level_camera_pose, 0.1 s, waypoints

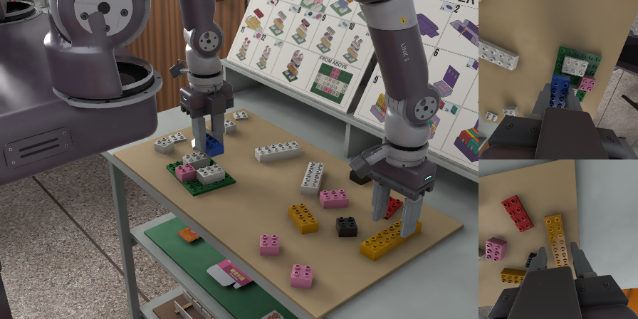R 255 584 808, 0 100 1, 63 1 -77, 48. L -67 566 1062, 1 100 0, -83 1 -55, 30. Base. Camera 639, 0 50 87, 100 1 0
R564646452500600501563501423048 L483642516501600500417501445030 B500500500

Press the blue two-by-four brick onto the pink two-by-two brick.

L479644509500600500414500449021 B501500500
